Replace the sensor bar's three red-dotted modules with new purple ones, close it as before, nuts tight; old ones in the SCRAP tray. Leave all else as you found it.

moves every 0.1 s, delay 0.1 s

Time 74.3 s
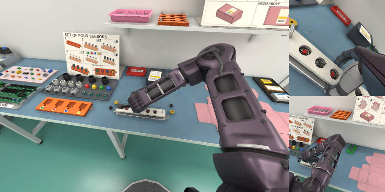C547 R497622336500600500514500599050t513508604i520570605m506571605r492534555l482532549e551542316 E488546

Rt500504500i500495500m500495500
Rt500504500i500495500m500495500
Rt500504500i500495500m500495500
Rt500507499i499497499m500498499
Rt501522496i499491499m499492498r500500498l500501499
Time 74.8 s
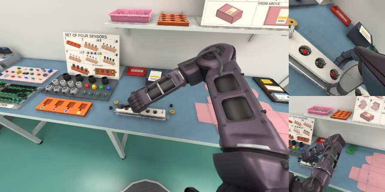C547 R497622336500600500514500599041t513511604i520565606m506565605r492534555l482532549e551542316 E488546

Rt503535489i498484496m499485495l501500498
Rt503536488i498482496m499483495r500500497l501501498
Rt504536487i498479495m499481494l501501498
R500495499r500500498l501500498e500495499
R500490499m500481494r500500498l500500498e499488498
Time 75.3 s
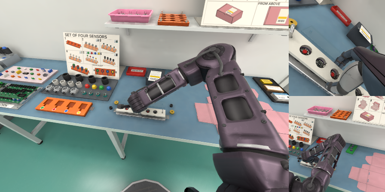C547 R497622336500600500514500599038t513515604i519565605m505565605r492534552l483533547e551542316 E488546

R499485499i499480495r500500498l500500498e497480496
R499481499e498479495
R499480499t503537486r500500498l500500498e501482495
R499479499
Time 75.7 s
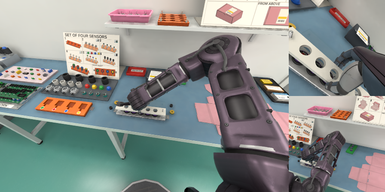C547 R497617336500600500514500599038t513514604i520565605m506565605r492534550l482533545e550536314 E488546

R499481499
R499484499r499501499l500501499
R499490499
hold
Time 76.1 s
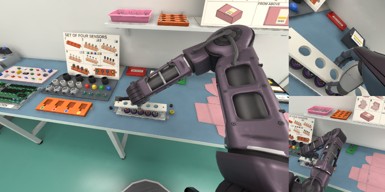C547 R497610336500600500514500599038t512514604i520565605m506565605r492534548l482534543e552531313 E488546

hold
Rr500501499l500501500
hold
R499498504
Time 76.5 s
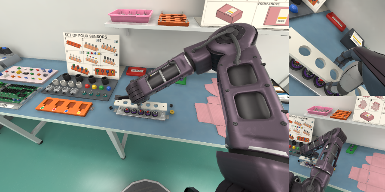C547 R497609336500600500514500599038t512514604i520565605m506565605r491535548l482535543e552530312 E488546

R499497513
R497498527500501500500
R496500541e494507503
R495503551e490509504
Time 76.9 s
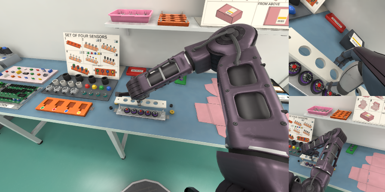C547 R496608341500600500514500599038t512514604i520565605m506565605r491535547l482535543e552531313 E488546

R494507556e488516506
R494513555501500501500e486531510
R494521554501501501500e483539510
R496529545e480538508
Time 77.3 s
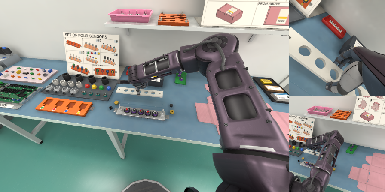C547 R494611363500600499515501599038t512514604i520565605m506565605r491535547l482535543e547538315 E488546

R497534529e479533506
R498531515501500500500
R498524505
R499514500
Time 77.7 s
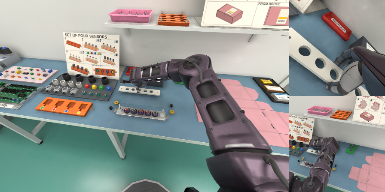C547 R493624376500600499516501599038t512514604i520565605m506565605r491535547l482535543e540551317 E488546

Rt505537486r500501500
R499501499
hold
hold
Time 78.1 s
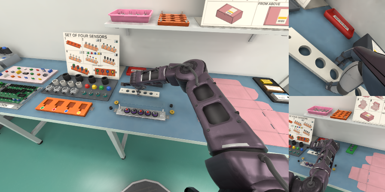C547 R493628377500600499516501599038t513514604i520565605m506565605r491536547l482535543e539554317 E488546

R499500499t503529492i498485497m499486496
Rt501510498i499495499m500495499
Rt500499500i500501500m500501500
R500501499t500497500i500503500m500503500
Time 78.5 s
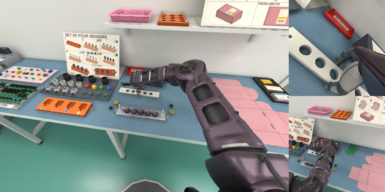C547 R493628377500600500516500599039t513513605i520565605m505565605r492536547l482535543e539554317 E488546

Rt500496500i500505500m500506500
Rt500493499i500510500m500510500r500498502l501498502
Rt499494500i500510500m500510500r500498503l500499502
R500499499t499498500i500509500m500509500r500499506l500499505
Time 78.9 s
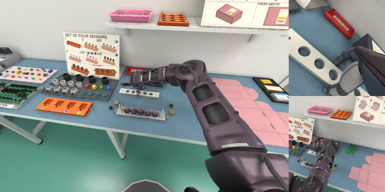C547 R493628377500600500516500599051t513507604i520570605m505571605r492535548l482534544e539554318 E488546

R500493499t500501500i500506499r500500505l500500503
R499485498i500501500
R495474491500496500500t500502500i500495500m500496500r500500502l500500501
R491467481500491500500m500494500l500500501
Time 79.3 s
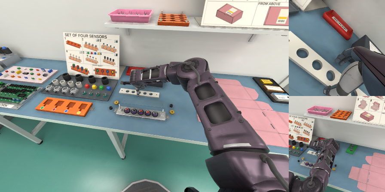C547 R493624376500600500515500599058t513507604i520577605m505578605r492534554l482534547e540553317 E488546

R487468467500485500500m500494500r500500501l500500501e517470496
R482474455500480500500i500498500l500500501e517472495
R479481448500476500500e515478495
R477488446500475500500e511482495
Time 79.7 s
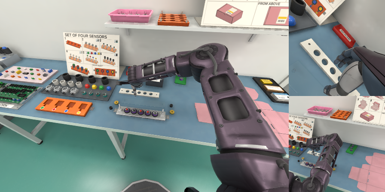C547 R487613363500600500493500600052t513507604i520572605m505572605r492534555l482534549e546542316 E488546

R478494448500475500500
R480498453500478500500
R485500464500483500500
R489503475499488500500
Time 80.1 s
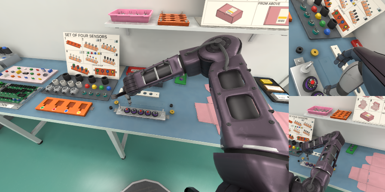C547 R479610343500600501462499592051t513507604i520571605m505571605r492534555l481534549e549537315 E488546

R494503486
R497501494
R499499498500500500500
hold
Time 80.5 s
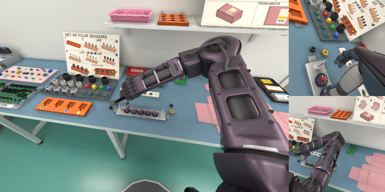C547 R478611338500600500455500589051t513507604i520571605m505571605r492534555l481534549e549537315 E488546

hold
R499500500
hold
R499500499
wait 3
B500499501
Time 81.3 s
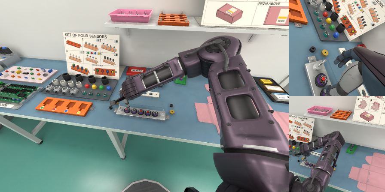C547 R478611338500600500455500589051t513507604i520571605m505571605r492534555l481534549e549537315 E488546

R501499498 B501499503
R502499498500501500500 B502498505
R503500498500502500500 B503496507
R503500497500502499500 B503495509
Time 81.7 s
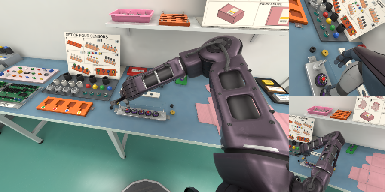C547 R478611338500600500456500590051t513507604i520571605m505571605r492534555l481534549e550537315 E488546

R505500496500502499500 B503494511
R505499495500503500500 B504494513
R506499495500503500500 B505493515
R507500495500503500500 B506492516
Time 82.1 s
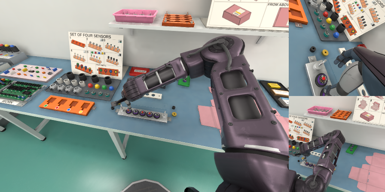C547 R480611337500600500459500591051t513507604i520571605m505571605r492534555l481534549e551537314 E488546

R507500495500504500500 B506491518
R508500494500504500500 B506490519
R508500493500505500500 B506489520
R509500492500505500500 B507489521
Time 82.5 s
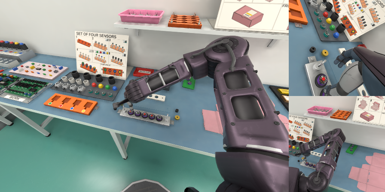C547 R484611335500600500464500593051t513507604i520571605m505571605r492534555l481534549e554537313 E488546

R509500492500505500500e503495498 B508489523
R509500492500505499500e502495498 B508489524
R509499492500505499500 B508488524
R509499491500505500500 B508488524
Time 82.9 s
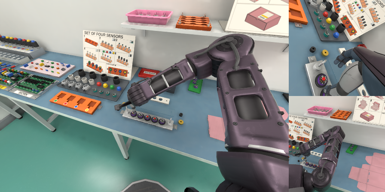C547 R488611332500600500471500596051t513507604i520571605m505571605r492534555l481534549e555536313 E488546

R509499491500505500500 B508488524
R509500490500505500500 B508488524
R509500491500505499500 B508488524
R509500491500505499500 B508488524
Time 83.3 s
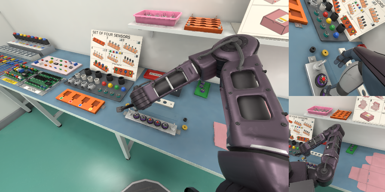C547 R492611329500600500477500597051t513507604i520571605m505571605r492534555l481534549e557536312 E488546

R508500490500505500500 B508488524
R508500491500505500500 B508488523
R507499491500505500500 B507489522
R507500491500504500500 B507490521
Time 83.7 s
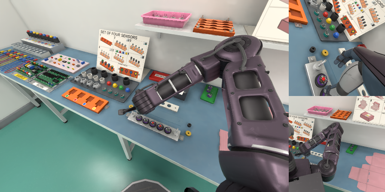C547 R495611326500600500484500599051t513507604i520571605m505571605r492534555l481534549e559536312 E488546

R506499491500504500500 B506490519
R505500492500504499500 B506491518
R505500492500504499500 B505491517
R504500493500503500500 B505492515
